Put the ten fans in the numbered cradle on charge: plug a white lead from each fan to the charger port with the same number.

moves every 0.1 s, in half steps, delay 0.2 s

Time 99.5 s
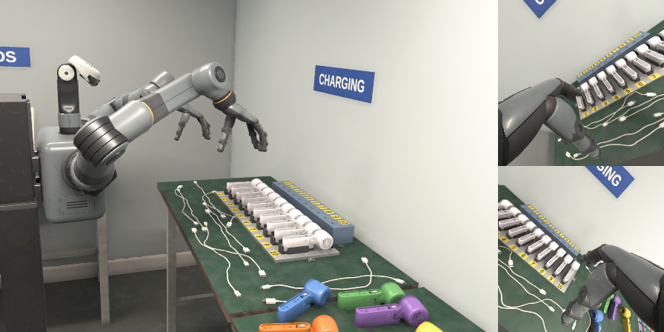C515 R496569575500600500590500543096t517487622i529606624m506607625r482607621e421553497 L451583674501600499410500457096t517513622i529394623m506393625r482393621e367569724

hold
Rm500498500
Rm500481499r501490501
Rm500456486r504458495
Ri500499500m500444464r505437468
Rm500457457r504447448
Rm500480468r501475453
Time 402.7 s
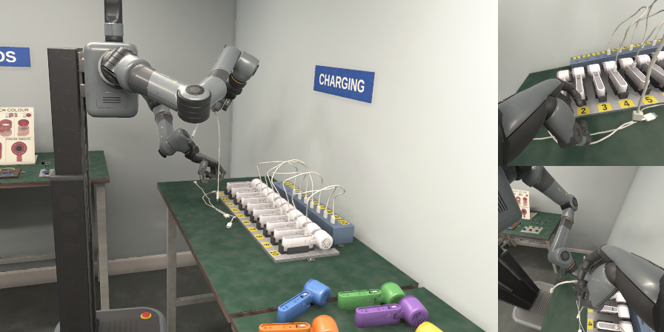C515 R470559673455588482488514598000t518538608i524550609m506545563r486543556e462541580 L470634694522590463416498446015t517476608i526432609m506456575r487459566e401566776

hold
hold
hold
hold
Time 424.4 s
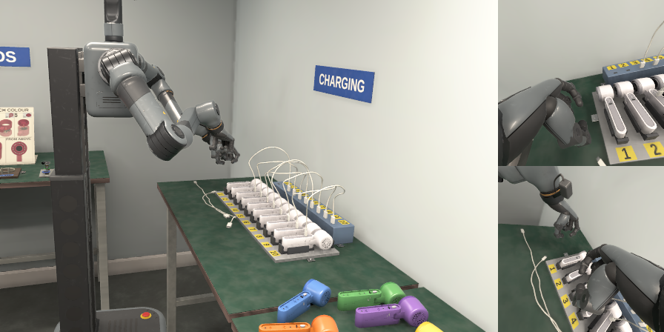C515 R475609688497600500559501580008t517529607i526564609m506544575r487540567e442570581 L481625739521591464415498447015t517476608i526432609m506456575r487460566e389538794

R465588531500516496500 L448484571
R468586529500514498500 L459490556
R474578526500512498500 L473494536
R482560520500510498500 L489496517
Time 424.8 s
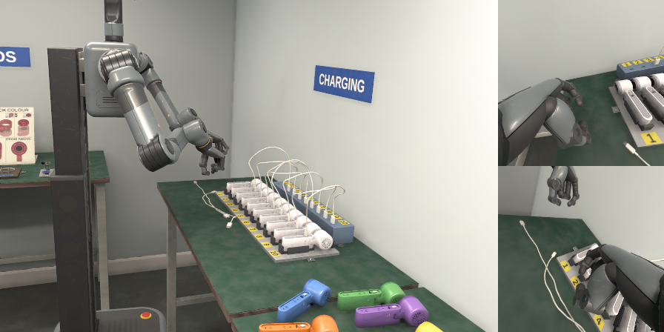C515 R466631696499600499570501572008t517529607i526564609m506544575r487540567e430583591 L467621757521591463416498447015t517476608i526432609m506456575r487460566e373523796

R487540511500508498500 L499498506
R494520505
hold
hold
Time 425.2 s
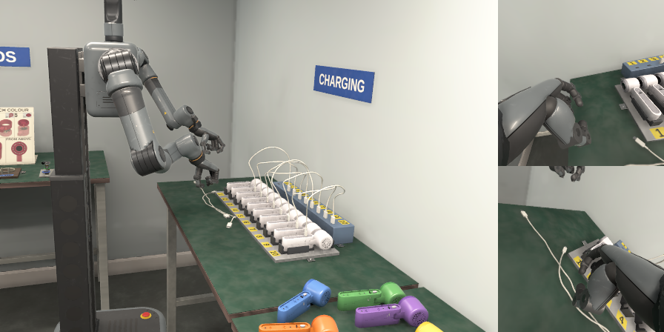C515 R462642700500600499574501567008t517529607i526564609m506544575r487540567e425586596 L465621761521591463415498447015t517476608i526432609m506456575r487460566e372521796

hold
R500516500500498502500e508498499
R500534498500496502500
R500542498 L500500500
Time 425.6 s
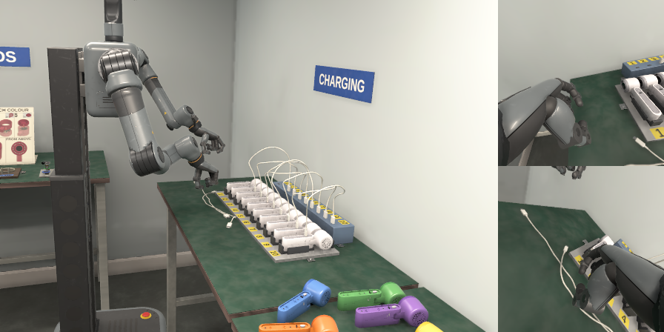C515 R462643700500600499574500567008t517529607i526564609m506544575r487540567e425587596 L465621761521591463415497447015t517476608i526432609m506456575r487460566e372521796

R498544498500498500500
R498538498 L498500500
R498530498
R500520500
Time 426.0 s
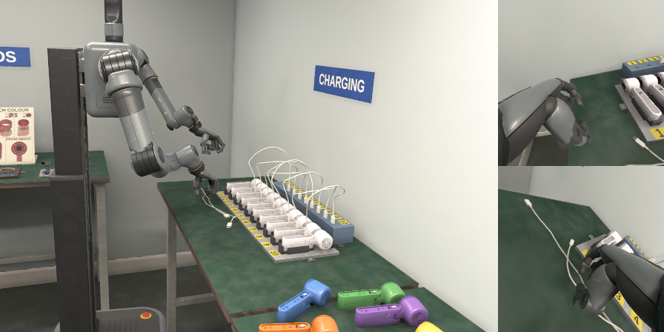C515 R462653699500600499573501569008t517529607i526564609m506544575r487540567e424587597 L465621761521591463415497447015t517476608i526432609m506456575r487460566e372521796

R500514500
hold
hold
Rt500503501i500498501
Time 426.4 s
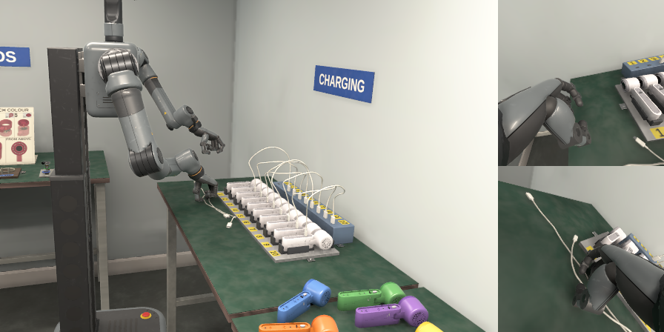C515 R462656699500600499573501569008t517529607i526564608m506544575r487540567e424588598 L465621761521591463415498447015t517476608i526432609m506456575r487460566e372521796

R500504500t500505501i500496501
hold
Ri500495500
Ri500495500
Rt500501500i500495500
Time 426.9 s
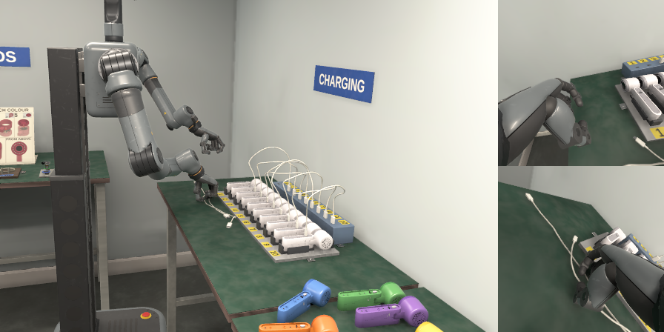C515 R462656700500600499573500569003t518534608i525561609m506544575r487540567e424588598 L465621761521591463415497447015t517476608i526432609m506456575r487460566e372521796

Rt500502500i500495500
R500506496t500503500i500494500 L502500498
Rt500504500
Ri500494500
Rt500504500i500494499
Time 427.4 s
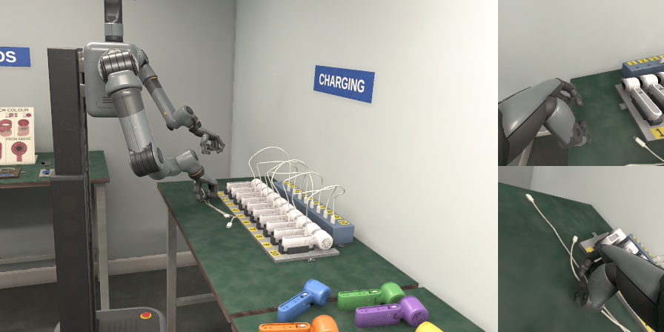C515 R462656700500600500573500569000t518536608i525556610m506544575r487540567e424588598 L465621761521591463416497447015t517476608i526432609m506456575r487460566e372521796

Rt500504500
R500504498t500504499i500499499
R500502498t500505499
Rt500502498i500496498
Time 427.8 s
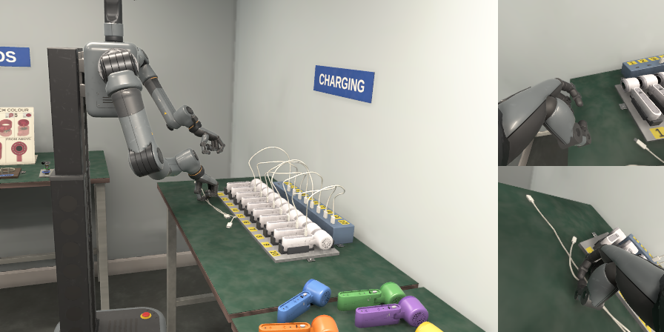C515 R462656700500600500573500569000t517539608i524553610m506544575r487540567e424588598 L465621761521591463416497447015t517476608i526432609m506456575r487460566e372521796

R500502500t501508495i499490494m500500498r500500497
Rt502513492i499485490m500500497
Rt503516491i499484489r500500497 L498500502
Rm500500497r500500497
Rm500500497r500500497
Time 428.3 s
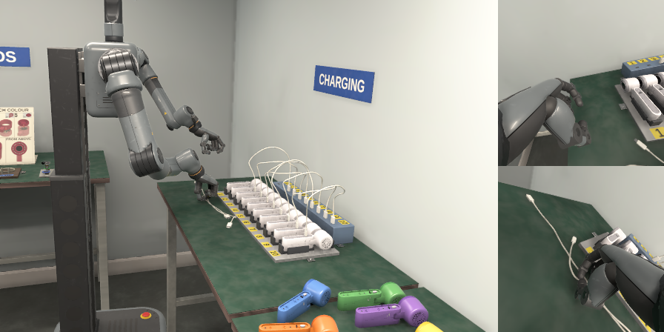C515 R462656700500600499573501569000t518540608i524552609m506544573r487540565e424588598 L465621761521591463415497447015t517476608i526432609m506456575r487460566e372521796

R500490498500496502500m500500497r500500497
R500468498503488506500m500500497r500500497
R502442498505480510500m500500497e546472472
R500420498505472514500m500500497r500501497
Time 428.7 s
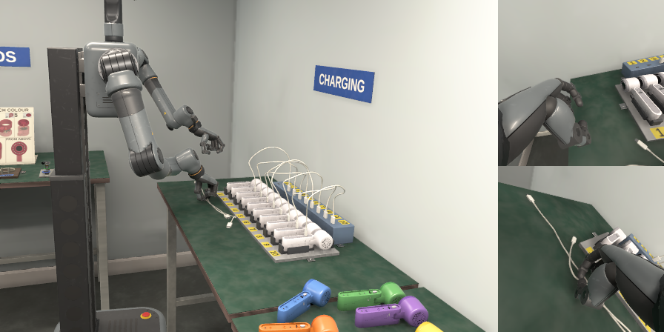C515 R462654700499600499571502570000t518540608i524552610m506544569r487541561e426587596 L465621761521591463415498447015t517476608i526432609m506456575r487460566e372521796

R498404498506468518500m500500497
R496398498506466520500m500500497r500501498 L502500500
R495396492506466518500m500501498r500501498
R499396484504466518500
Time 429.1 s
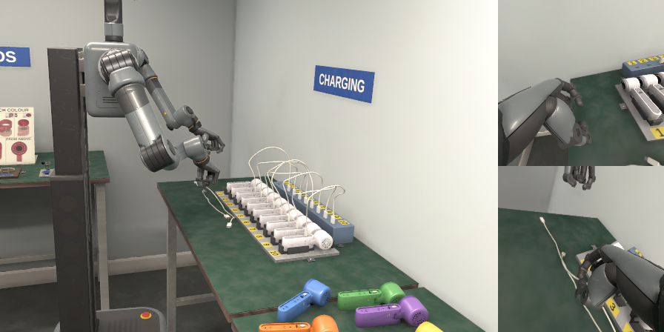C515 R461637699488599502555505583000t518540608i524552610m506544565r487541558e440577589 L465621761521591463415497447015t517476608i526432609m506456575r487460566e372521796

R506396471504468518500m500501499r500501499
R512400457502472518500
R517406444499474516500 L501500488
R524412436499476514500 L503504466
